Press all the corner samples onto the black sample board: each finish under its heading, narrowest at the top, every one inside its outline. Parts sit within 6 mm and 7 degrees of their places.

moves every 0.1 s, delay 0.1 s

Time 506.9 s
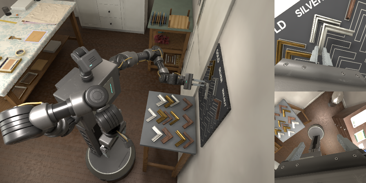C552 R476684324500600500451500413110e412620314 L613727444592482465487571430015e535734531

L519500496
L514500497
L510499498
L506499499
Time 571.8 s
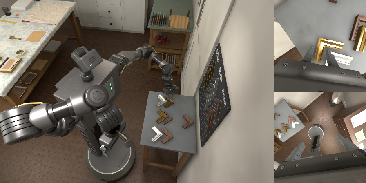C552 R476684324500600500451500413110e412620314 L572826487518596478418503442040e518740543

L498503501
L499501499500500501500
hold
hold
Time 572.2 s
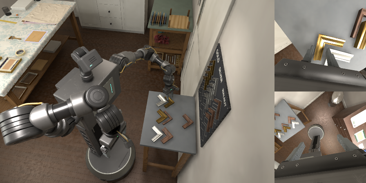C552 R477684324500600500451500413110e412620314 L571827487515597479418500442040e519740542

L500508500
L500515499
L500516499
L501510500500501500460
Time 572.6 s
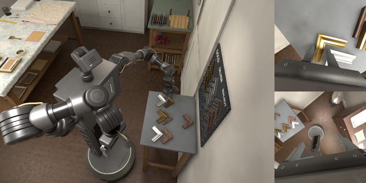C552 R477684324500600500451500413110e412620314 L571831487515597479418500442040e519743541

L500505500
hold
hold
L500498500
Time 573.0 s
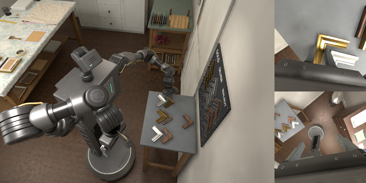C552 R476684324500600500451500413110e412620314 L572833487515597479418500443029e519744540

L500486500
L502472500500499498500
L508468499498500490500
L517470497497500482500
